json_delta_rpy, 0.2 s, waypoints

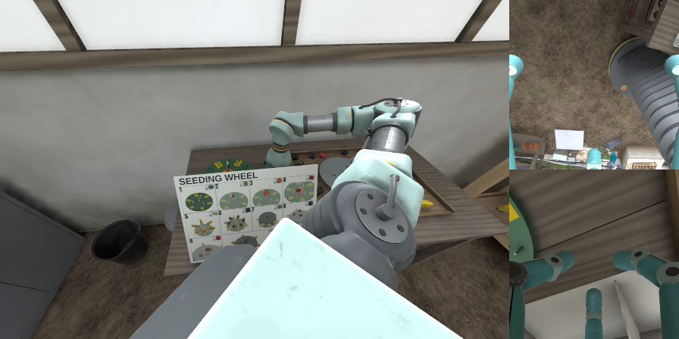R 310 -480 911, 1 2 -100, -99 11 -1, 46, tips 0 -31 146, 26 15 147, -27 15 147. L 496 189 1209, 0 0 -100, 0 -100 0, 142, tips 0 82 147, 71 -41 147, -71 -41 147. Base. Head -50 46. Camera 77 -64 1441, 44 -53 -72, -77 -64 0

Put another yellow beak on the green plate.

{"right": {"position": {"x": -71.8, "y": -51.5, "z": -5.7}, "rotation": {"roll": -0.2, "pitch": 0.5, "yaw": 17.5}, "thumb": {"thumb_x": 0.0, "thumb_y": 0.6, "thumb_z": 0.8}, "index": {"index_x": 0.0, "index_y": 0.1, "index_z": -0.1}, "middle": {"middle_x": -0.1, "middle_y": 0.1, "middle_z": -0.1}}, "left": {"position": {"x": 0.2, "y": 0.0, "z": -0.1}}, "base": {"forward": 0.1, "left": 0.1, "turn_left": 0.0}}
